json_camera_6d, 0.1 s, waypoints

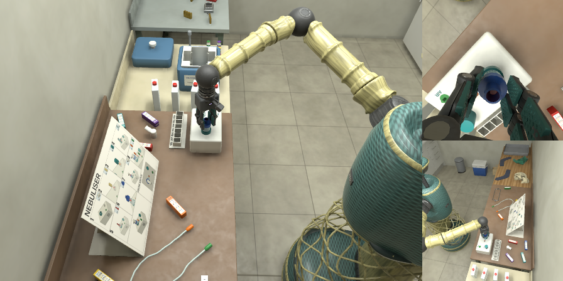R -21 -80 1463, -3 66 75, -88 34 -33, 39. Base. Camera 1192, 2 -66 -75
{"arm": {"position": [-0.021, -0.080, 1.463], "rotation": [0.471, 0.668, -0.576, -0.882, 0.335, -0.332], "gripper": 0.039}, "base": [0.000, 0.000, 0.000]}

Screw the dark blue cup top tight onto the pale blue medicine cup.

{"arm": {"position": [-0.021, -0.077, 1.467], "rotation": [-0.163, 0.731, -0.663, -0.986, -0.140, 0.087], "gripper": 0.029}, "base": [0.000, 0.000, 0.000]}
